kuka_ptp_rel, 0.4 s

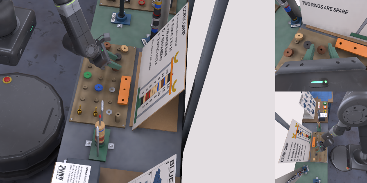R joints 19 55 102 107 34 30, 543 -21 49, 62 35 -70, 50 -87 0, 42. Torso joints 485. Base. Camera 753 -1186 1402, -6 61 -79, 98 18 7

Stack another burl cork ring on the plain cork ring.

PTP_REL {A1 0.30, A2 1.58, A3 -0.15, A4 1.64, A5 0.54, A6 -2.34}
